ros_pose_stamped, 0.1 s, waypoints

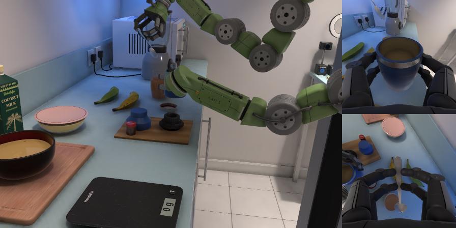R 558 -470 278, 55 28 -79, 64 -74 18, 7, tips 18 -12 130, 18 11 130, -18 10 130, -18 -10 131. L 452 -311 131, -17 -95 -27, -99 17 1, 76, tips 19 46 146, 18 -46 146, -18 -47 147, -18 48 147. Base. Camera 745 843 437, -22 -91 -34, -97 22 4
right_pose: {position: {x: 0.5576, y: -0.4697, z: 0.2783}, orientation: {x: -0.874, y: -0.358, z: -0.326, w: 0.028}}
right_gripper: {position: 0.0071}
right_thumb: {thumb_x: 0.0184, thumb_y: -0.0121, thumb_z: 0.1297}
right_index: {index_x: 0.0184, index_y: 0.0111, index_z: 0.1297}
right_middle: {middle_x: -0.0184, middle_y: 0.0100, middle_z: 0.1305}
right_ring: {ring_x: -0.0184, ring_y: -0.0100, ring_z: 0.1305}
left_pose: {position: {x: 0.4520, y: -0.3114, z: 0.1310}, orientation: {x: 0.514, y: -0.608, z: 0.387, w: 0.465}}
left_gripper: {position: 0.0761}
left_thumb: {thumb_x: 0.0186, thumb_y: 0.0464, thumb_z: 0.1464}
left_index: {index_x: 0.0184, index_y: -0.0457, index_z: 0.1465}
left_middle: {middle_x: -0.0184, middle_y: -0.0472, middle_z: 0.1466}
left_ring: {ring_x: -0.0184, ring_y: 0.0478, ring_z: 0.1467}
base: {forward: 0.0000, left: 0.0000, turn_left: 0.000}

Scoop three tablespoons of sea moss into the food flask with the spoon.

right_pose: {position: {x: 0.5578, y: -0.4930, z: 0.2822}, orientation: {x: -0.904, y: -0.248, z: -0.341, w: 0.064}}
right_gripper: {position: 0.0000}
right_thumb: {thumb_x: 0.0184, thumb_y: -0.0103, thumb_z: 0.1291}
right_index: {index_x: 0.0184, index_y: 0.0074, index_z: 0.1277}
right_middle: {middle_x: -0.0184, middle_y: 0.0067, middle_z: 0.1290}
right_ring: {ring_x: -0.0184, ring_y: -0.0054, ring_z: 0.1282}
left_pose: {position: {x: 0.4355, y: -0.3652, z: 0.1178}, orientation: {x: 0.534, y: -0.590, z: 0.406, w: 0.449}}
left_gripper: {position: 0.0621}
left_thumb: {thumb_x: 0.0187, thumb_y: 0.0203, thumb_z: 0.1426}
left_index: {index_x: 0.0184, index_y: -0.0028, index_z: 0.1355}
left_middle: {middle_x: -0.0184, middle_y: -0.0048, middle_z: 0.1366}
left_ring: {ring_x: -0.0184, ring_y: 0.0031, ring_z: 0.1366}
base: {forward: -0.0001, left: 0.0002, turn_left: 0.001}
